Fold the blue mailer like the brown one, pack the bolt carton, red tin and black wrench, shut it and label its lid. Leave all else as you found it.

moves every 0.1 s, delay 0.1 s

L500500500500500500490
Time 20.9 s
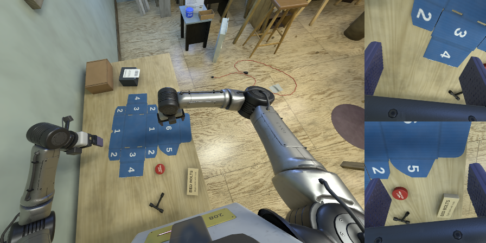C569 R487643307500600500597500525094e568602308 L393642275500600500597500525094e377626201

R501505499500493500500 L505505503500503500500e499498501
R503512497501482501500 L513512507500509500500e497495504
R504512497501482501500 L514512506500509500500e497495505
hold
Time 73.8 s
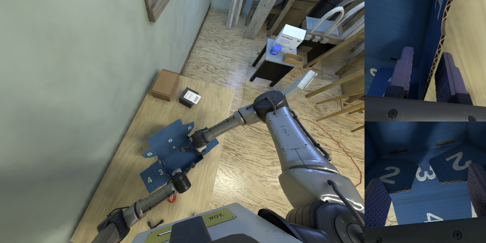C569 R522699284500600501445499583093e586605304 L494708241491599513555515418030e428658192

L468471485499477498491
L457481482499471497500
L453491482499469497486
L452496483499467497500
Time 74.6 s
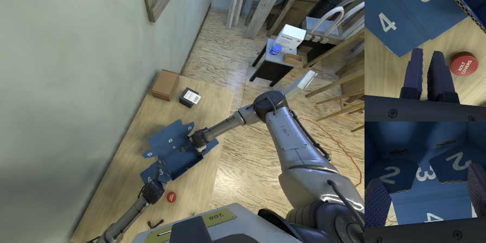C569 R522699284500600501444499583093e586605304 L463695229494600504598507479010e411649166

L461507493499468497495
L460514494499469497500
L460523494499471497500
L468534495500480498500
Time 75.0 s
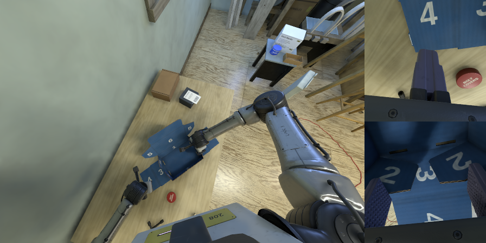C569 R522699284500600501444499583093e586605304 L446698227498600501596502527000e407642155

L477541497500491500500
L486538498500497500500
L491529499
L495520499
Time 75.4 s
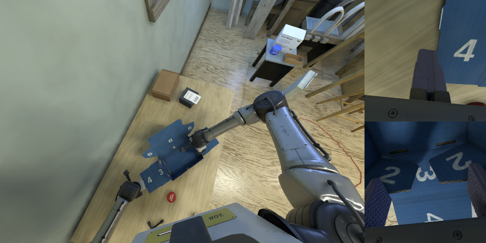C569 R522699284500600501444499583094e585605304 L435714225500600500589500546000e408641153

L499512499
L500505499
hold
hold
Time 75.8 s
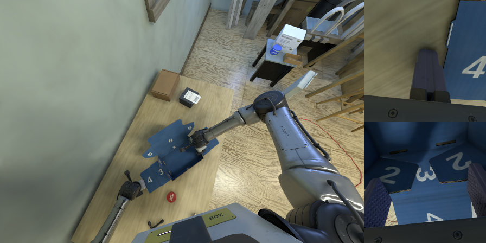C569 R522699284500600501444499583093e586605304 L434719225500600500589500546000e409642154

L501502500
L502500501500501500500
L505499503
L507499505
L506500504
L503500502
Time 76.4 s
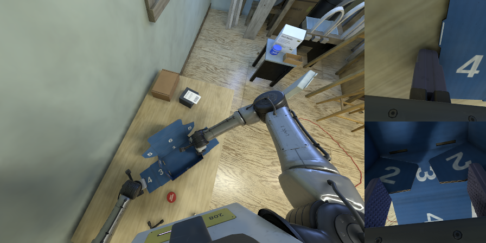C569 R522699284500600501444499583093e585605304 L436719227500600500589500545000e410643155

L502498501504500501500
L502496501509500502500
L503496501514499499500
L503497501516497496500
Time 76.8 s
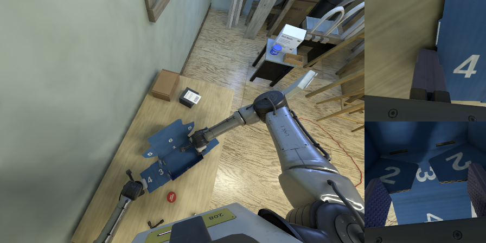C569 R522699284500600501444499583093e586605304 L436719227498600506589499545000e411643153

L504496501516492493500
L504495501515488491500e505489479
L504494500514486488500
L502493500512487485500
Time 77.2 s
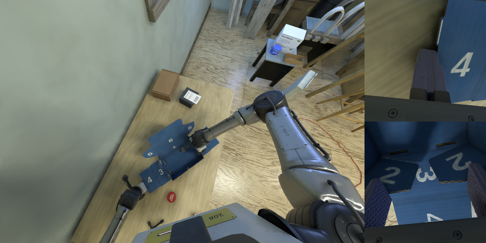C569 R522699284500600501444499583093e586605304 L437717227505596528583481552000e412638144

L503490501510493485500
L504486503509500486500
L506481504505504488500
L508477505501506490500
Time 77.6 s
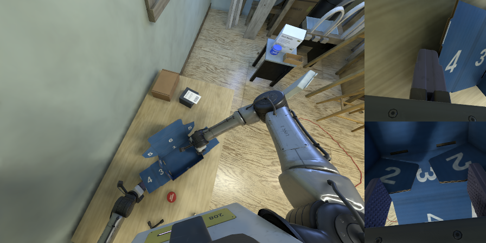C569 R522699284500600501444499583093e585605304 L438713228521588543570456556000e407632140

L510476507497509491500
L513475509493512491514
L519471511493511493500
L525469513494508496528
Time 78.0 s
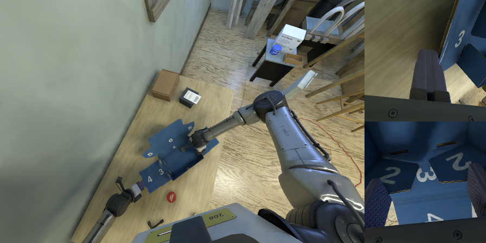C569 R522699284500600501444499583093e585605304 L442703231538585537570447549000e393627147

L530472515
L531476519499501499540
L535482522500500499534
R501505499499500500492 L538489525500500500539
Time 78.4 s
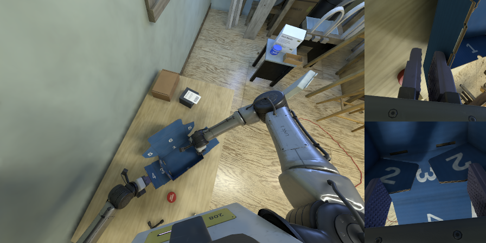C569 R522699284500600501444499583093e585605304 L454690237544585529571447547017e395633154

R500506499 L539499526
R500507499499500500480 L535507524
R499508499 L522507514
R499508498499500499473
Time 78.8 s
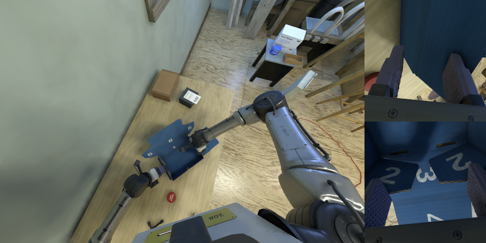C569 R522699284499600500444499583091e585605304 L470689248544585529571447547053e409647163

R498507498
R498507499
hold
R499504500500500500508
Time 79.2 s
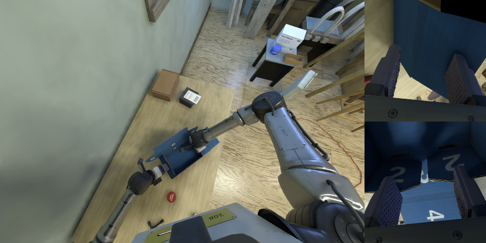C569 R522700284500600500444500583064e585606304 L472690249544585529571447547056e411648164

hold
R499502500 L500500500
hold
hold
hold
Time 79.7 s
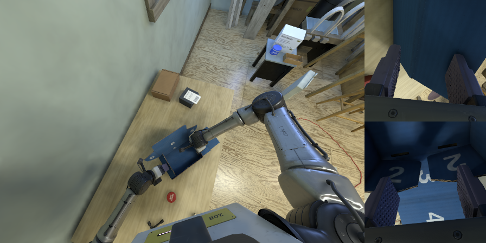C569 R522700284500600500444500583071e585606304 L472690249544585529571447547056e411648164

hold
hold
L509510505500500500510
L517520510500500501506
L516522509497499504500
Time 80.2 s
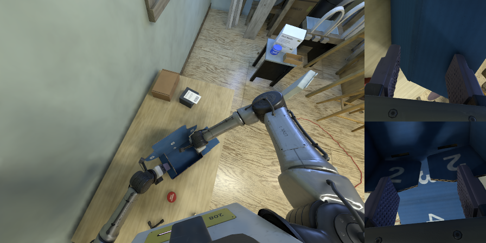C569 R521700284500600500444500583071e585606304 L473691250544585529571447547056e413649165

L509519505494500508493
L504516502492500511500
L503514501491500512485
L502513501492500511500
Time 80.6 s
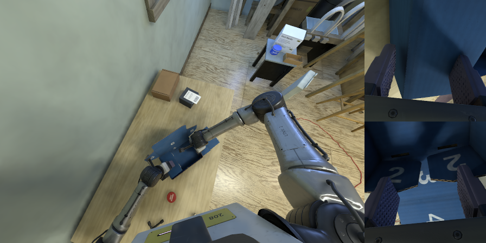C569 R521700284500600500444500583071e584606304 L478700253533592522576460551066e421654171

L501513501494500510500
L500512500494500509500
L499512499493500510478
L498512498492500511500
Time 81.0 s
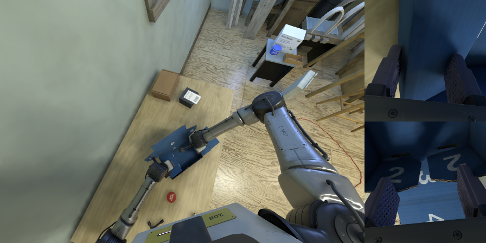C569 R521700284500600500444500583071e585606304 L478705253519597512581478555049e427657176

L499512499492500512490
R501504501 L499510498491501513500e508504518
L498509498492501512495
L496507497493500510500
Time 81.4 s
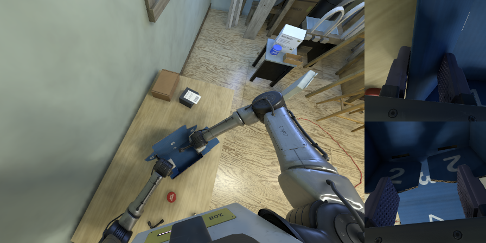C569 R521700284500600500444500583071e584606304 L477708252499600500583501556032e431659183

L496506496494500508490
L496504496
L497504497500500500490
L497505497501500498490
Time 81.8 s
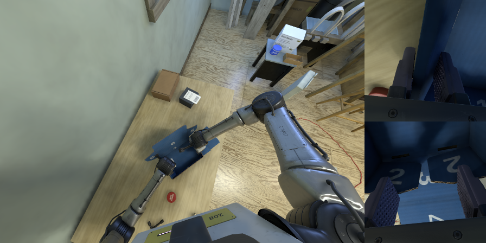C569 R521700284500600500444500583072e584606304 L476709251492600495582510556025e433659186

L496505496502501497490
L496507496502501497490
L496508496501500497491
L497508497500500499500
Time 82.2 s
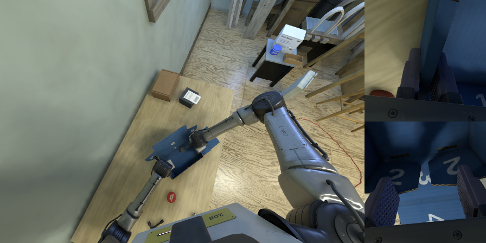C569 R521700284500600500444500583071e584606304 L475709251500600500583500556014e430658183

hold
hold
L498506497499500502503
L499505498
L499510498
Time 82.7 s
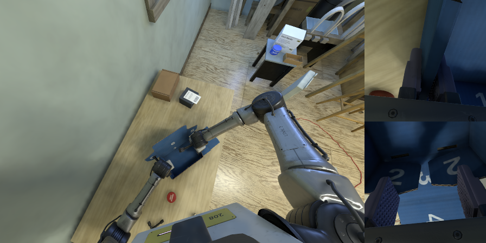C569 R521700284500600500444500583071e584606304 L475709251501600501583499556012e430658182

L499515498499500501494
L499512498499500501484
hold
hold
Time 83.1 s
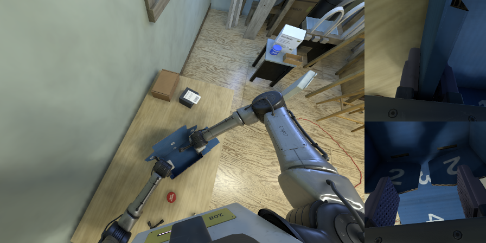C569 R521700284500600500444500583071e584606304 L475713251500600500583500556016e430658182

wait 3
L500505499
L500509499
L500512499
L500515499
